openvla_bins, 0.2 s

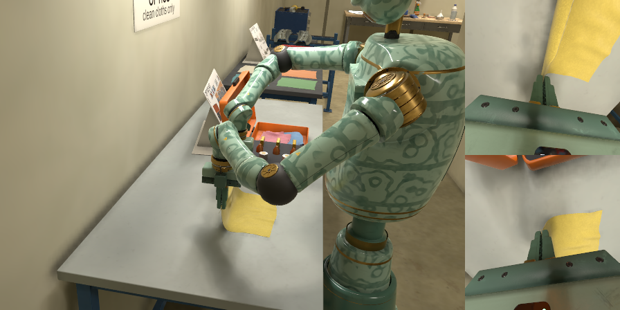R 7 54 1477, -5 91 40, 98 12 -14, 2. L -31 142 1271, -4 91 41, 98 11 -14, 2. Base. Camera 726, 5 -91 -40

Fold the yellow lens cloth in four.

139 129 126 128 128 128 12 139 129 127 128 128 127 13 128 128 128
